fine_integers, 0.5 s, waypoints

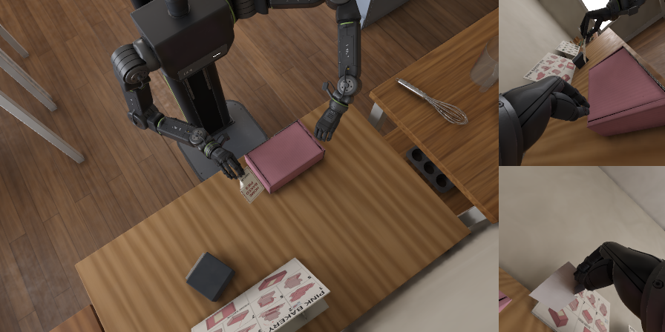R 494 -102 958, 92 11 -38, 36 11 92, 0, tips 13 37 102, 18 43 106, 5 45 105, -10 37 100, -22 39 91. L 518 208 911, 8 -23 -97, -32 92 -25, 0, tips 12 -37 104, 18 -45 105, 3 -42 105, -11 -42 102, -23 -44 92. Base. Camera 931 -237 2122, -35 14 -93, 55 83 -9
49396,-10241,95775,13508,16257,10351,0,1298,3747,10227,1762,4289,10567,469,4454,10490,-1022,3666,10038,-2238,3894,9126,51835,20773,91142,-5137,30308,-3772,0,1232,-3746,10413,1780,-4544,10547,308,-4209,10524,-1059,-4201,10233,-2319,-4366,9181,0,0,0

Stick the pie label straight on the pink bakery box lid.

45737,8711,94466,14096,15233,9248,0,1492,6441,8630,1481,1367,8693,440,3109,9643,-1021,3664,10137,-2290,3934,9171,51831,20869,91126,-5137,30307,-3795,0,1259,-4171,10268,1779,-4295,10442,332,-4058,10469,-1060,-4225,10234,-2314,-4450,9176,-20,0,-4
